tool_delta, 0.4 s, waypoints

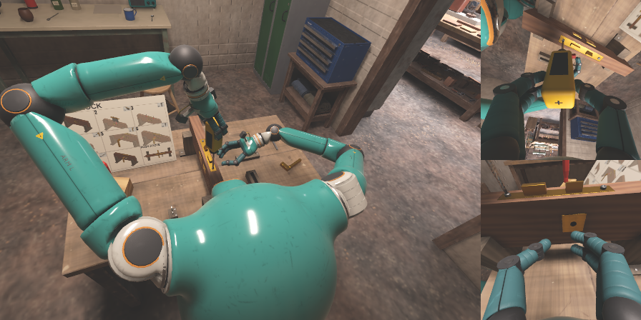R 9 713 629, -85 43 -30, -33 1 94, 30, tips 0 -24 145, 12 23 147, -12 23 146. L -30 471 533, 26 95 20, -67 3 74, 36, tips 0 26 145, 12 -29 147, -12 -26 146. Base. Camera 856, 8 75 66, 99 -11 0

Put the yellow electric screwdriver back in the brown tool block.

R500500500t500500500i500500500m500500500 L493500479500500500485t500477492i500522493m500518494 B500500500
